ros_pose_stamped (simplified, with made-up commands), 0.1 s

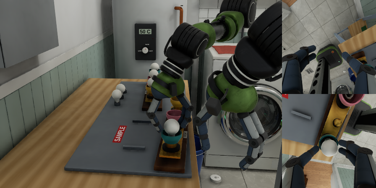R 385 248 129, -9 -5 -99, -91 -40 11, 50, tips 0 -34 145, 12 32 146, -12 32 146. L 277 485 190, 0 0 -100, 81 -59 0, 67, tips 0 43 145, 12 -42 147, -12 -41 147. Base. Camera 373 971 470, 12 -94 -33, -99 -13 -1
right_pose: {position: {x: 0.3847, y: 0.2484, z: 0.1291}, orientation: {x: 0.837, y: -0.545, z: -0.027, w: 0.046}}
right_gripper: {position: 0.0497}
right_thumb: {thumb_x: 0.0000, thumb_y: -0.0344, thumb_z: 0.1454}
right_index: {index_x: 0.0115, index_y: 0.0325, index_z: 0.1463}
right_middle: {middle_x: -0.0115, middle_y: 0.0323, middle_z: 0.1461}
left_pose: {position: {x: 0.2770, y: 0.4854, z: 0.1901}, orientation: {x: -0.891, y: -0.454, z: 0.000, w: 0.000}}
left_gripper: {position: 0.0671}
left_thumb: {thumb_x: 0.0000, thumb_y: 0.0427, thumb_z: 0.1454}
left_index: {index_x: 0.0115, index_y: -0.0416, index_z: 0.1466}
left_middle: {middle_x: -0.0115, middle_y: -0.0414, middle_z: 0.1466}
base: {forward: 0.0000, left: 0.0000, turn_left: 0.000}

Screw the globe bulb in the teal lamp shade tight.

right_pose: {position: {x: 0.3848, y: 0.2480, z: 0.1285}, orientation: {x: 0.846, y: -0.531, z: -0.027, w: 0.042}}
right_gripper: {position: 0.0502}
right_thumb: {thumb_x: 0.0000, thumb_y: -0.0342, thumb_z: 0.1454}
right_index: {index_x: 0.0115, index_y: 0.0327, index_z: 0.1463}
right_middle: {middle_x: -0.0115, middle_y: 0.0320, middle_z: 0.1461}
left_pose: {position: {x: 0.2770, y: 0.4855, z: 0.1900}, orientation: {x: -0.891, y: -0.454, z: 0.000, w: 0.000}}
left_gripper: {position: 0.0676}
left_thumb: {thumb_x: 0.0000, thumb_y: 0.0430, thumb_z: 0.1454}
left_index: {index_x: 0.0115, index_y: -0.0420, index_z: 0.1467}
left_middle: {middle_x: -0.0115, middle_y: -0.0417, middle_z: 0.1466}
